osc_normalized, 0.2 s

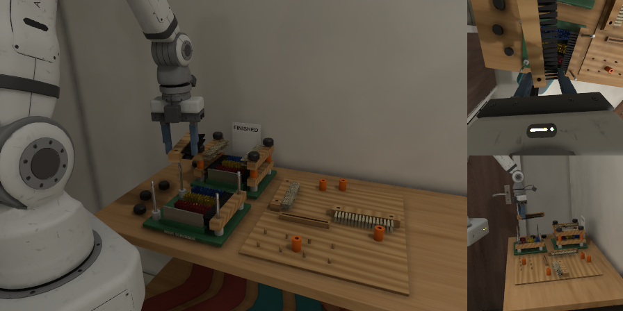R 417 118 202, 1 0 -100, 56 -83 1, 51. Camera -41 -498 491, 66 65 -38, 69 -72 -2

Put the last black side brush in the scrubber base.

[-0.101, 0.191, -0.101, 0.004, 0.003, -0.202, 0.25]
